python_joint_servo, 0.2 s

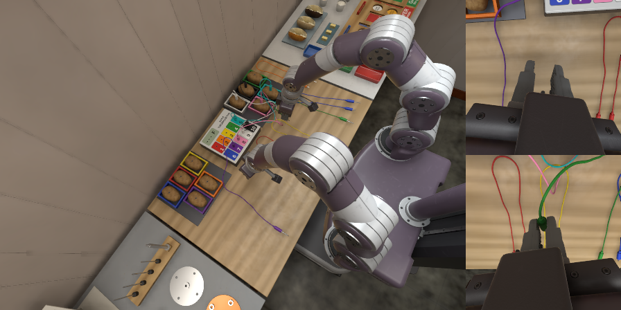R joints -6 19 24 102 0 32 -4, 440 -151 158, 5 1 -100, 17 -98 0, 12. L joints -11 20 21 113 2 11 -4, 448 109 140, 26 -6 -96, -24 -97 -1, 26. Torso joints 774. Base. Camera 247 344 1017, 30 -26 -92, -83 -54 -12
right.servo_j([-0.099, 0.326, 0.413, 1.784, 0.003, 0.564, -0.078])
right.gripper.move(0.012)
left.servo_j([-0.199, 0.350, 0.365, 1.971, 0.026, 0.185, -0.069])
left.gripper.move(0.026)
torso.move(0.774)
base.move(0.000, 0.000, 0.000)

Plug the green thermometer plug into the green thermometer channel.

right.servo_j([-0.157, 0.364, 0.402, 1.706, 0.019, 0.475, -0.068])
right.gripper.move(0.000)
left.servo_j([-0.155, 0.340, 0.346, 1.994, -0.006, 0.360, -0.039])
